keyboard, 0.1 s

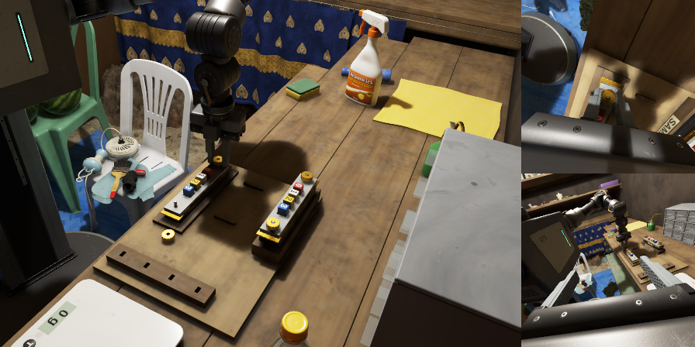R -499 323 443, 61 20 77, 78 2 -63, 110. L -69 591 807, 0 100 0, 95 0 -30, 24. Camera 655, 3 61 79, 100 -5 0

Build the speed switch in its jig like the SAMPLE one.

L> e11 x23
